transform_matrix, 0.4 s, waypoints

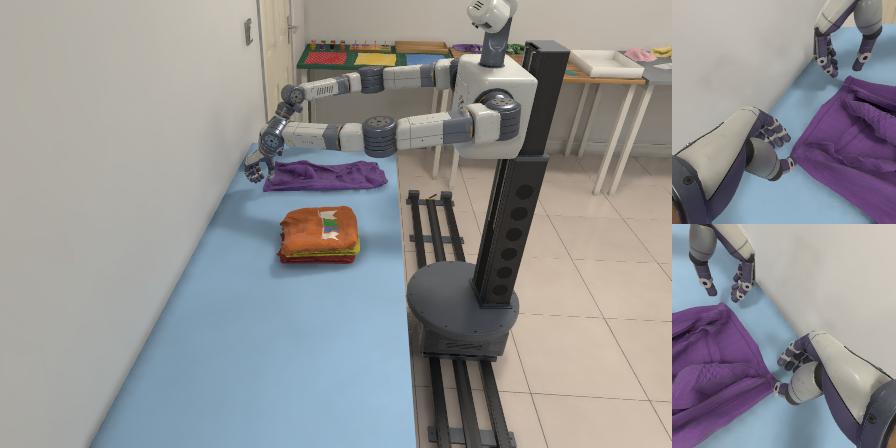R 752 -136 52, -10 12 -99, 91 41 -4, 23, tips 15 28 124, 21 66 125, 4 66 125, -12 67 122, -27 68 109. L 766 50 50, -12 -10 -99, -85 53 4, 23, tips 15 -28 124, 21 -66 125, 4 -66 125, -12 -67 121, -27 -68 109. Base. Camera 552 1505 816, -2 -84 -55, -100 1 1
right matrix: -0.397 0.912 -0.097 0.752 0.906 0.407 0.119 -0.136 0.148 -0.041 -0.988 0.052; gripper: 0.023; thumb: 0.015 0.028 0.124; index: 0.021 0.066 0.125; middle: 0.004 0.066 0.125; ring: -0.012 0.067 0.122; little: -0.027 0.068 0.109
left matrix: -0.521 -0.845 -0.115 0.766 -0.840 0.532 -0.103 0.050 0.148 0.043 -0.988 0.050; gripper: 0.023; thumb: 0.015 -0.028 0.124; index: 0.021 -0.066 0.125; middle: 0.004 -0.066 0.125; ring: -0.012 -0.067 0.121; little: -0.027 -0.068 0.109
base: 0.000 0.000 0.000

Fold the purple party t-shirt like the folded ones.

right matrix: -0.669 0.740 -0.072 0.736 0.736 0.673 0.078 -0.123 0.106 -0.001 -0.994 0.080; gripper: 0.026; thumb: 0.015 0.027 0.124; index: 0.021 0.067 0.125; middle: 0.004 0.067 0.125; ring: -0.012 0.068 0.122; little: -0.027 0.069 0.109
left matrix: -0.754 -0.652 -0.080 0.748 -0.648 0.758 -0.069 0.040 0.106 0.000 -0.994 0.079; gripper: 0.026; thumb: 0.015 -0.027 0.124; index: 0.021 -0.067 0.125; little: -0.027 -0.070 0.109
